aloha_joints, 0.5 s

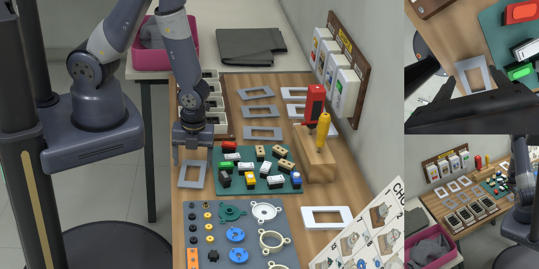R joints 47 41 122 0 17 -105, 252 -205 28, -1 1 -100, 85 -53 -1, 81. Torso joints 532. Base. Camera -271 -1237 943, 38 72 -58, 89 -46 2
[0.817, 0.716, 2.138, 0.001, 0.297, -1.829, 0.74, 0.532, 0.000, 0.000, 0.000]

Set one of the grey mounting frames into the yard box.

[0.816, 0.758, 2.130, 0.001, 0.264, -1.827, 0.53, 0.532, 0.000, 0.000, 0.000]
